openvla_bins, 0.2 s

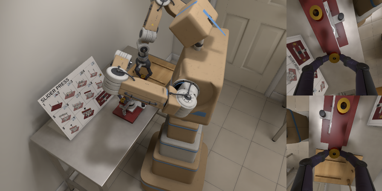R 0 -119 1482, 0 65 76, -91 -31 27, 25, tips 0 -21 146, 0 21 146. L -116 23 1360, 0 65 76, 65 58 -49, 24, tips 0 21 146, 0 -20 146. Base. Camera 1200, 0 -65 -76

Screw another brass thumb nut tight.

128 128 128 128 182 192 18 128 130 127 128 125 126 128 128 128 128 182 191 17 128 126 127 128 131 127 128 128 128
